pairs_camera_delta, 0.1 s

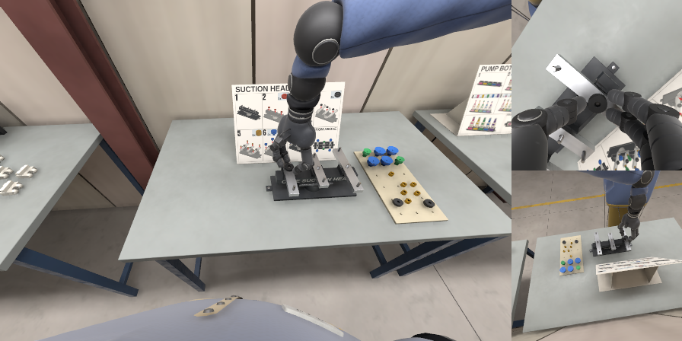R 111 -19 606, 1 65 76, -67 -56 49, 30, tips 0 -27 177, 15 25 178, -15 25 178. Base. Camera 576, 0 -66 -76

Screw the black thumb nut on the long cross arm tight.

position x=+0 y=-1 z=+1 rotation rx=-0.1 ry=-16.1 rz=-19.2 grip=+1 thumb thumb_x=+0 thumb_y=+0 thumb_z=+0 index index_x=+0 index_y=+0 index_z=+0 middle middle_x=+0 middle_y=+0 middle_z=+0 | base forward=+0 left=+0 turn_left=+0.0
